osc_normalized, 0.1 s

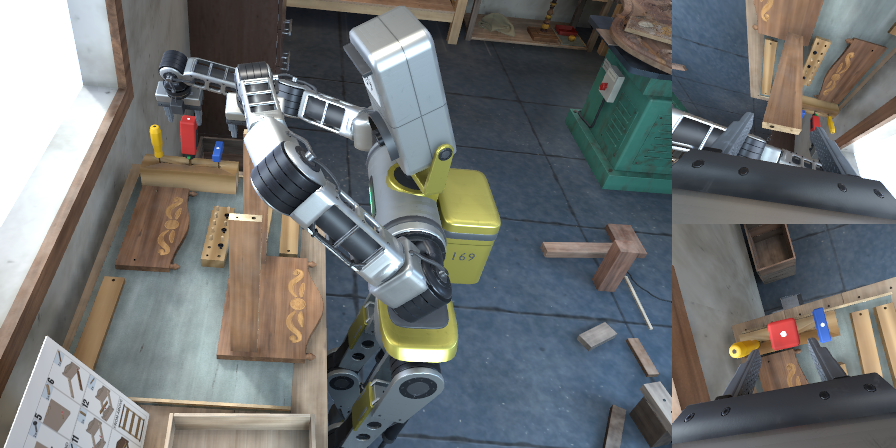R 560 -518 252, -2 -36 -93, -100 6 -1, 65. L 347 -189 445, 0 -50 -87, 100 -1 0, 82. Base. Camera 282 883 1166, -9 -74 -67, -99 2 11

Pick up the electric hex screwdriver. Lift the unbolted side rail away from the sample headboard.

[-0.005, -0.038, -0.079, 0.002, 0.003, -0.011, -0.18, -0.003, -0.032, -0.061, 0.000, 0.000, 0.000, -0.49, 0.000, 0.000, 0.000]
